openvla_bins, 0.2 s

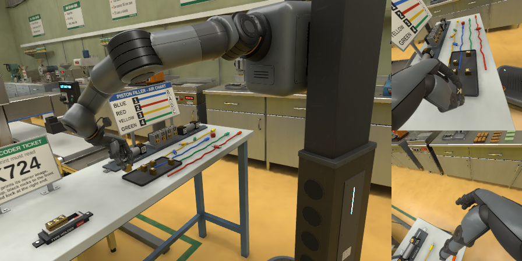R 312 -347 1341, -68 69 26, 43 8 90, 96, tips 17 -13 122, 29 106 123, 6 107 125, -18 107 121. L -239 117 900, 39 91 11, -23 21 -95, 6, tips 16 -30 123, 25 -61 124, 6 -43 66, -13 -41 58. Base. Camera 445, -8 -95 -30

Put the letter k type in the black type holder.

128 128 128 128 128 128 255 128 128 128 128 128 128 128 128 128 128 128 128 113 133 103 125 84 115 0 128 128 128 128 128 128 128 127 127 128 128 128 128 128 128
